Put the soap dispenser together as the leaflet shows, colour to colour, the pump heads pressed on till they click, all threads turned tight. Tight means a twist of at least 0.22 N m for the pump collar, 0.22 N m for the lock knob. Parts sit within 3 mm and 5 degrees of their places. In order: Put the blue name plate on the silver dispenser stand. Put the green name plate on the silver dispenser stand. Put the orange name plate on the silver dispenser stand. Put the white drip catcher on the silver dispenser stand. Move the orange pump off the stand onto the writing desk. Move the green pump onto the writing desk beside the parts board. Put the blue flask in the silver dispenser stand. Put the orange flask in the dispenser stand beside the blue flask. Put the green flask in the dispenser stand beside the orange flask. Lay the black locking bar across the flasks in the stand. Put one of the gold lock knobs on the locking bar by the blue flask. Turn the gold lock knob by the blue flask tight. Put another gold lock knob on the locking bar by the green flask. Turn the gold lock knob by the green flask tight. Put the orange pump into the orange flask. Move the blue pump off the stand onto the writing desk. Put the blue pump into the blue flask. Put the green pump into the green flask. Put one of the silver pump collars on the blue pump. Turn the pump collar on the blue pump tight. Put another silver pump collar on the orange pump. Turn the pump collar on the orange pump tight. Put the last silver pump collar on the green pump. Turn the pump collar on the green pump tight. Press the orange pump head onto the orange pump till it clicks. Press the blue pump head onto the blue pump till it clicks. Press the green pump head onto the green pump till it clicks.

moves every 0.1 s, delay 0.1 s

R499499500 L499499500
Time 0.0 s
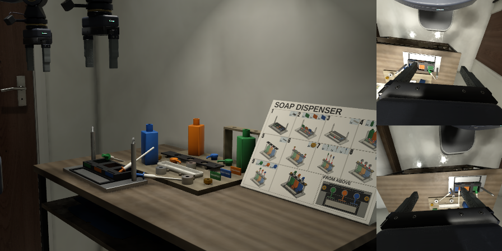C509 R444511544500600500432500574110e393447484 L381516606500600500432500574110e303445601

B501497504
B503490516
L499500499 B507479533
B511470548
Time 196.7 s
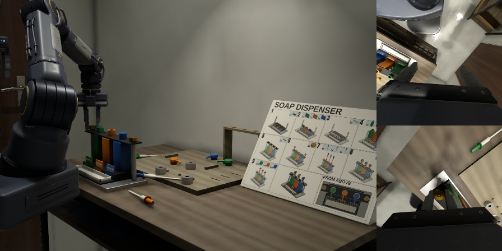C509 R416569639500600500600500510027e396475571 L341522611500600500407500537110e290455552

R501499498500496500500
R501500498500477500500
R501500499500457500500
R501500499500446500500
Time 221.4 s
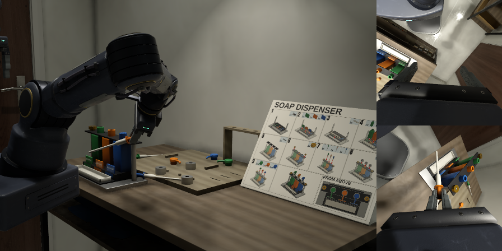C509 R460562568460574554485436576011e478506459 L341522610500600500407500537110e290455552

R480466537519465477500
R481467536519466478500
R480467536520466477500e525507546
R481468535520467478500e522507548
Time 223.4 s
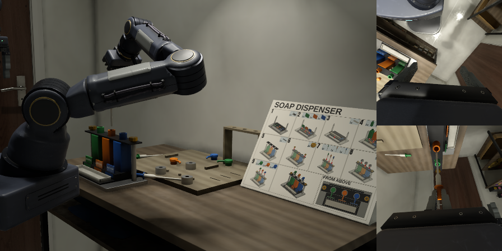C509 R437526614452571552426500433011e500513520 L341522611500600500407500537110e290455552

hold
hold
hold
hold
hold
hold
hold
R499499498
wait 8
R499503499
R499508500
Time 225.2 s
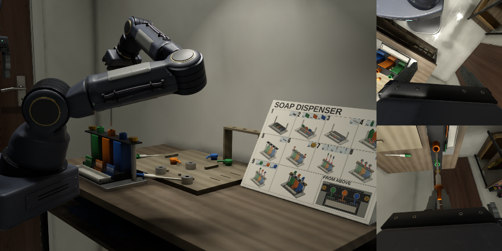C509 R437526614452571552426500433011e500512519 L341522611500600500407500537110e290455552

R499517500
R499525500
R499532499e504518496
R500535499e504520495
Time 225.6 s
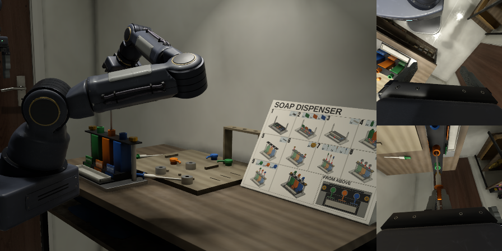C509 R436532614452571552426499433011e501515519 L341522611500600500407500537110e290455552

R500536499e503521497
R499535499
R499531499
R499526498
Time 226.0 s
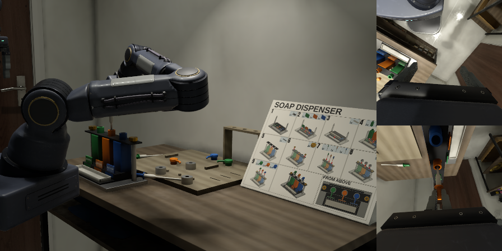C509 R436547614452571552426499433011e502524517 L341522611500600500407500537110e290455552

R499521499e501503495
R500518499e500495495
R500513499e500495496
R500510499
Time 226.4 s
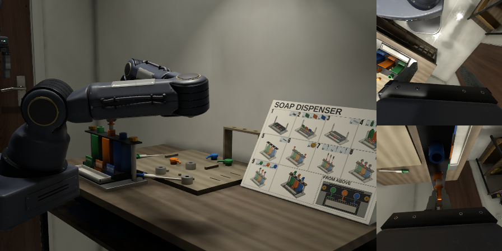C509 R436557614452571552426499433011e502526516 L341522611500600500407500537110e290455552

R499507499
R499505499
hold
hold
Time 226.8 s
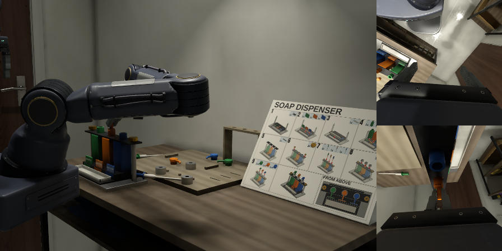C509 R436561614452571552426500433011e502526515 L341522611500600500407500537110e290455552

hold
R500499499500500500510
hold
hold
R499499500
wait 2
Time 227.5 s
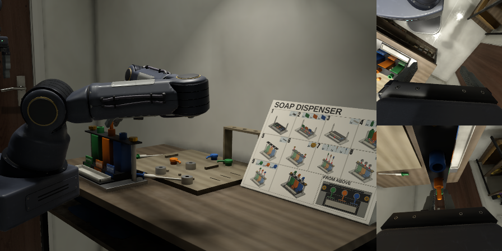C509 R437561614452571552426499433021e502526515 L341522611500600500407500537110e290455552

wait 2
R501497497
R503494495
R506490492500500499500
R510488489500499498500
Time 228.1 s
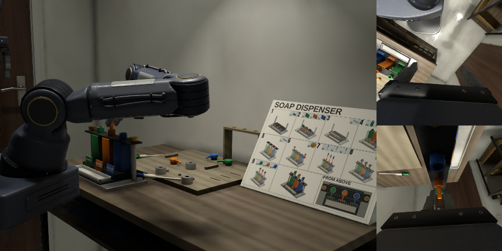C509 R437560613452571552426499433021e502526514 L341522611500600500407500537110e290455552

R518490484498497493500
R527495481496495487500
R538504478493491479500
R547513476489486471500e496474496
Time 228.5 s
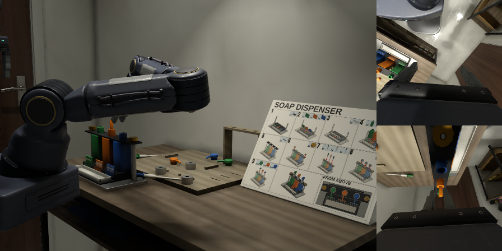C509 R444556607457576549429505430021e502521508 L341522611500600500407500537110e290455552

R554521474485482466500e495472505
R557525474482480465500e494472511
R556529475481480468500e494477514
R552533476481481471500e496485516
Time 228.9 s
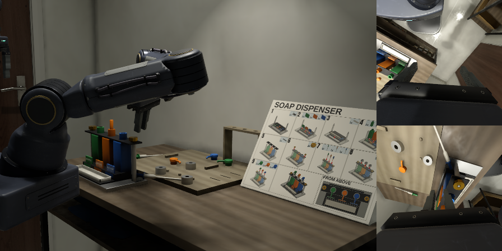C509 R466564598487596526452517414021e500510509 L341522611500600500407500537110e290455552

R544537480483484476500e499496518
R537540483485487481500
R526539488489491487500
R518533491492494491500
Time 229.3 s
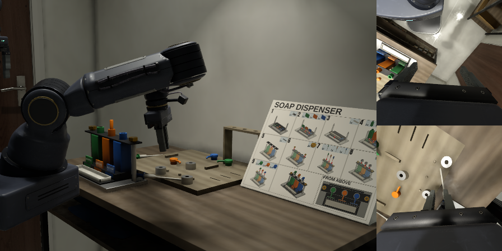C509 R485579589517598502478506403021e499508515 L341522611500600500407500537110e290455552

R510523495496497495500
R505513498
R501506499
hold
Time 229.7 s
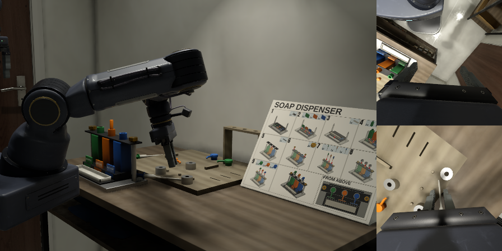C509 R490589587525597496484500401021e500512518 L341522611500600500407500537110e290455552

hold
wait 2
R500503499
R501508499
R504515499
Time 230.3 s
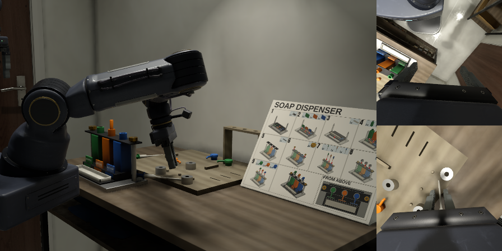C509 R490591587525597496484500401021e500512518 L341522611500600500407500537110e290455552

R505519498
R504518498
R503513499
R501507499
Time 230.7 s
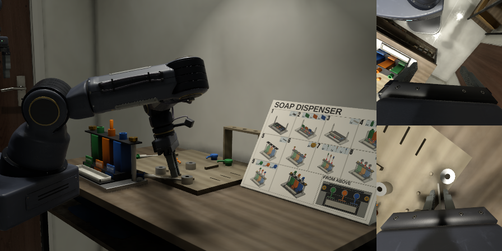C509 R492598587525597496484500401021e501517518 L341522611500600500407500537110e290455552

hold
hold
R499499500500500500479
hold
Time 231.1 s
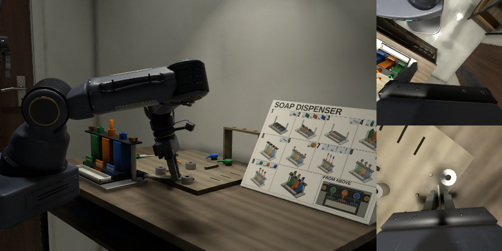C509 R493600586525597496484500401021e501518518 L341522611500600500407500537110e290455552

hold
hold
hold
hold
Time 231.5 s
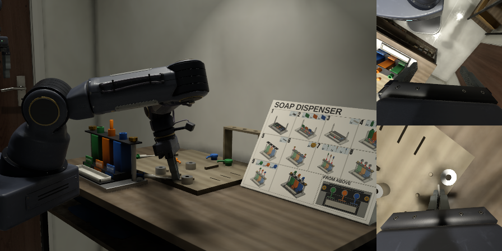C509 R493600587525597496484500401004e501518519 L341522611500600500407500537110e290455552

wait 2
R500496499
R500492500
R502488502
R505486504500501500500
R506483500501507501500
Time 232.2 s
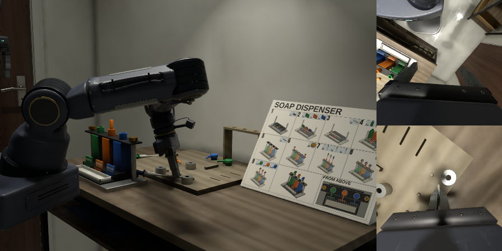C509 R493597587525597496484500401004e501516518 L341522611500600500407500537110e290455552

R504482494502514502500
R498483481502523503500
R491486469502531503500
R484490458502539503500
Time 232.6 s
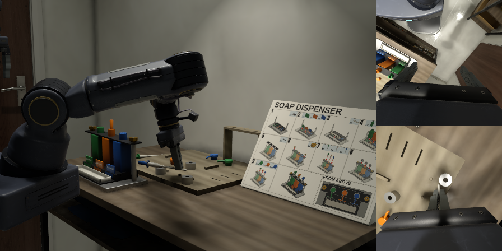C509 R495591585522597494466502406004e500512515 L341522611500600500407500537110e290455552

R480493453502542504500
R478497450500544503500
R477502449499545502500e492491465
R477509450498544501500
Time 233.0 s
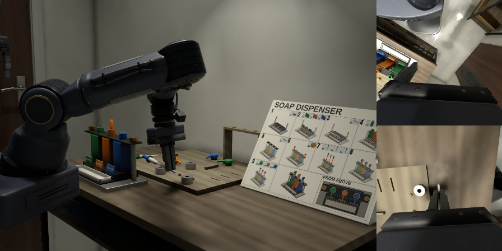C509 R488588566512598486420501440004e498506502 L341522611500600500407500537110e290455552

R479515452497542501500
R481520457496537500500
R484523465496530499500
R489521477497520499500
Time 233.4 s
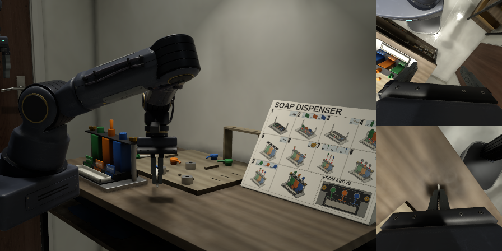C509 R479593547501598479400499495004e495505489 L341522611500600500407500537110e290455552

R493518486498513500500
R497514494499506500500
R499510498
R500506500
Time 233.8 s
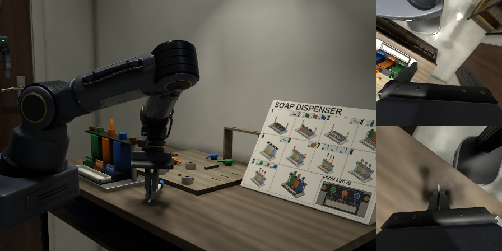C509 R476601540496597476401500516004e495508487 L341522611500600500407500537110e290455552

R500504500
hold
hold
hold
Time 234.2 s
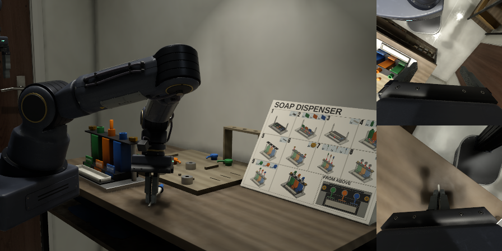C509 R476604540496597476401500516004e496510487 L341522611500600500407500537110e290455552

R499499499500500500510
R499499499500500500509
hold
hold
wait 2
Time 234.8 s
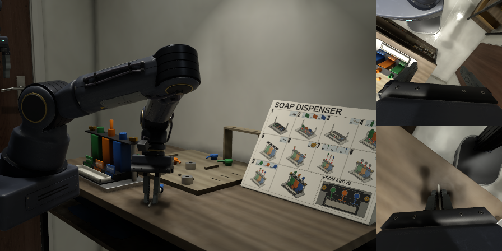C509 R476603540496597476401500516013e496510487 L341522611500600500407500537110e290455552

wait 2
R500496501
R500492502
R500487504500498500500
R500484505501494501500
R500484507501487503500
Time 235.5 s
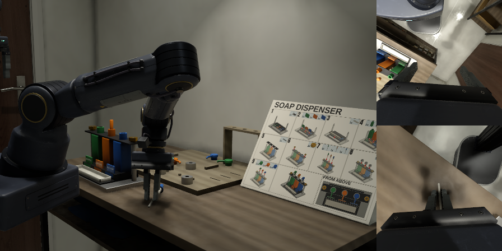C509 R477601541497597476401500515013e495508488 L341522611500600500407500537110e290455552

R501485509501479505500
R501489512501470508500
R501492514502462509500
R501495514503458510500
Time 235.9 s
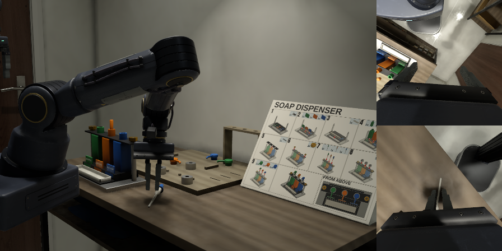C509 R477595545497597476401493487013e495506489 L341522611500600500407500537110e290455552

R502496513503457510500
R502496513502456510500
R502496514502457509516
R501496514502457509500e506513507
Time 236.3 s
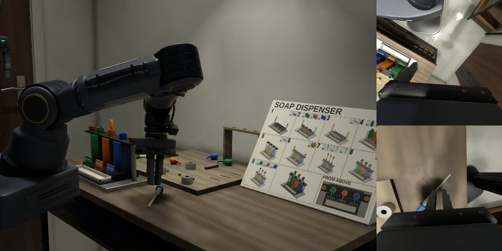C509 R478593551496597478428482433013e497509492 L341522611500600500407500537110e290455552

R501496514503457510500
R502496513502457510500
R502496513502456509500
R501496513503457509500
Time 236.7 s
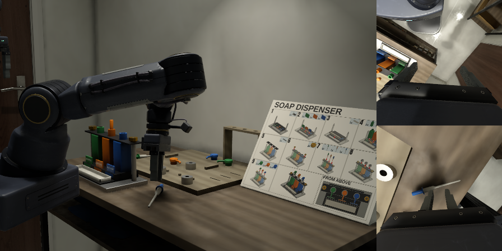C509 R479592556496598478483478404029e499514496 L341522611500600500407500537110e290455552

R501496514503457509500
R502496514502457509500
R502496514502456509500
R502495513503456508500e502510511
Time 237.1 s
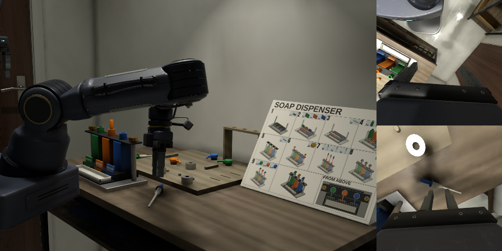C509 R480590562497598480544483412030e500517500 L341522611500600500407500537110e290455552

R501496513503456508500e503512508
R501498512502459508500
R501501511502463507500
R501506508501472505500
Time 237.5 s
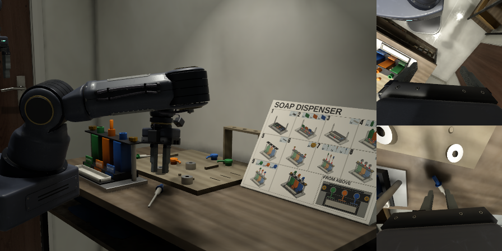C509 R481589568497598481588494454029e502521504 L341522611500600500407500537110e290455552

R500508506501480504500
R500509503501489502500
R500508501
R499504499500499500500
